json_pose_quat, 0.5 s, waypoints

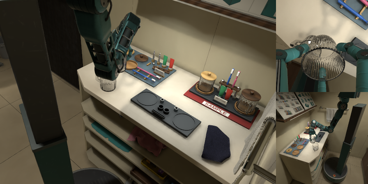R 338 295 179, 0 1 -100, 33 -94 -1, 75, tips 0 -43 152, 40 23 152, -42 24 152. Base. Camera -155 -635 821, 44 64 -63, 86 -51 8
{"arm": {"position": [0.338, 0.295, 0.179], "rotation": [0.007, -0.986, -0.169, -0.002], "gripper": 0.075, "thumb": [0.000, -0.043, 0.152], "index": [0.040, 0.023, 0.152], "middle": [-0.042, 0.024, 0.152]}, "base": [0.000, 0.000, 0.000]}

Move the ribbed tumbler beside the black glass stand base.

{"arm": {"position": [0.410, 0.128, 0.129], "rotation": [0.000, -0.999, -0.035, 0.000], "gripper": 0.061, "thumb": [0.000, -0.028, 0.149], "index": [0.019, 0.011, 0.147], "middle": [-0.020, 0.012, 0.147]}}
